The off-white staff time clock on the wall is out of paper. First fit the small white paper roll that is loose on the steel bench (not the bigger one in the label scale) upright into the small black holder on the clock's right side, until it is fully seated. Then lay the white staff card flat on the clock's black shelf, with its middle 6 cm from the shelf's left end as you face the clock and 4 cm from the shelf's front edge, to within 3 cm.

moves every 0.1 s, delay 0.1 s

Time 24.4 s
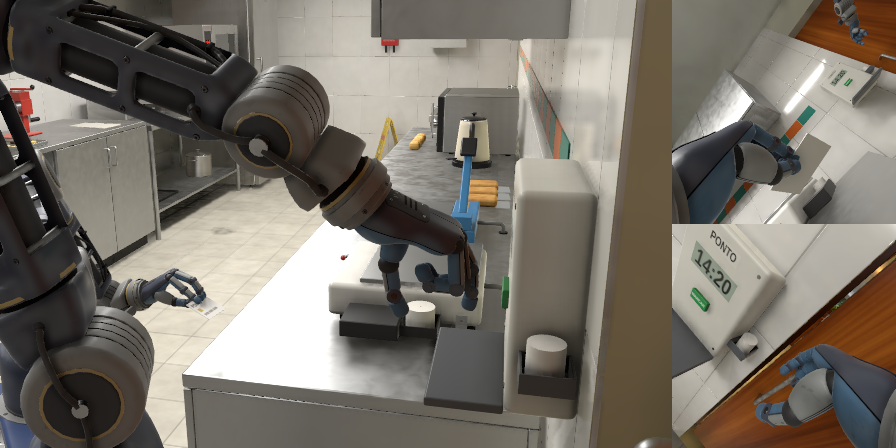C515 R519555395516598512598486488031t513510604i513569606m505537562r492534555e408495403 L432619567590538476463593510000t514466604i520457606m503457604r489460603e363556547

L532459491500500499500
L540467488500500498500t499484493i496511495m500501500r501504498
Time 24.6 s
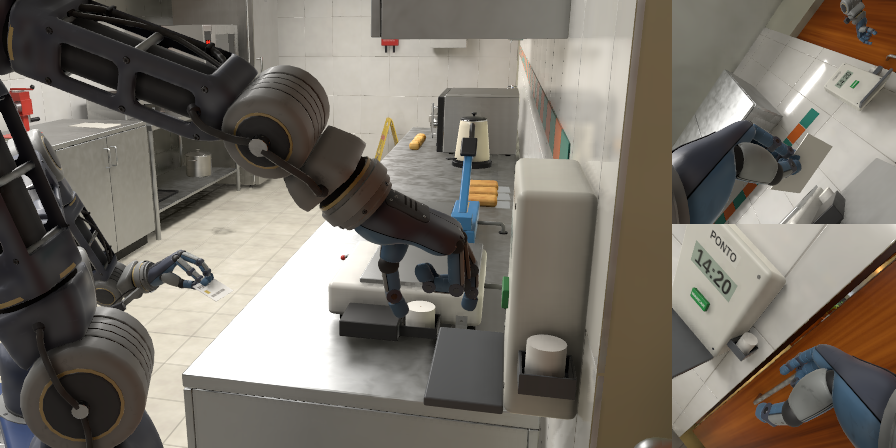C515 R519555395516598512598486488031t513510604i513569606m505537562r492534555e408495403 L438610565590538476464593510000t514466604i521457606m503457604r489460603e367548546

L546478486
L550486486
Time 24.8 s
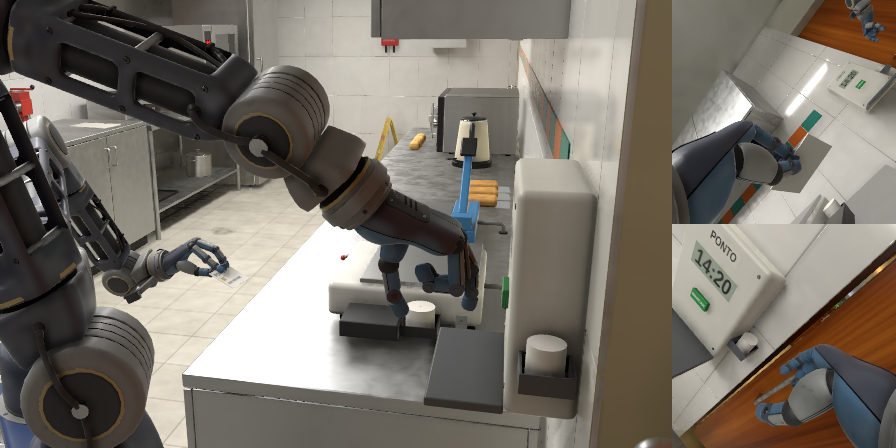C515 R519555395516598512598486488031t513510604i513569606m505537562r492534555e408495403 L448605562590537476465593510000t513466604i518457606m503457604r489460603e371544546

L551490486499500499500e522497506
L551492486e522501507
